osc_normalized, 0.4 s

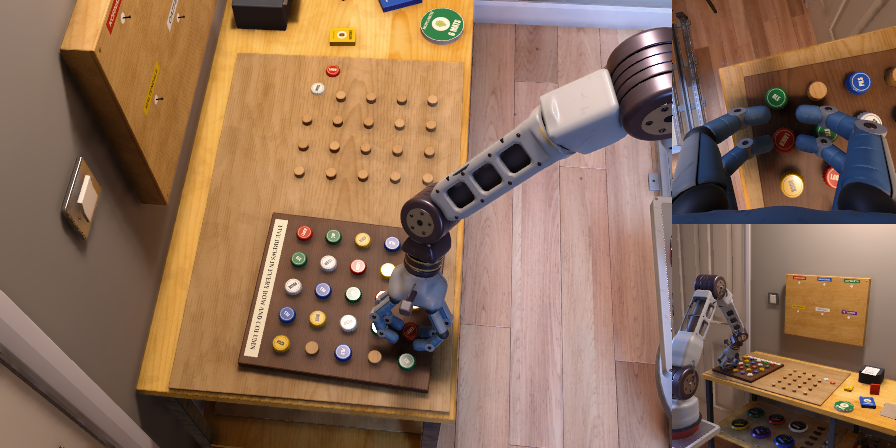R 837 219 51, 10 49 -87, 98 -21 0, 24, tips 18 -20 131, 18 20 131, -18 20 131, -18 -20 131. Base. Camera 821 720 1370, 11 -47 -88, -99 -11 -6

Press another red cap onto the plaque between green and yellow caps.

[-0.001, 0.002, 0.010, 0.000, 0.000, 0.000, 0.57, 0.000, 0.027, 0.000, 0.000, -0.014, 0.000, 0.000, -0.007, 0.001, 0.000, 0.012, 0.002, 0.000, 0.000, 0.000]
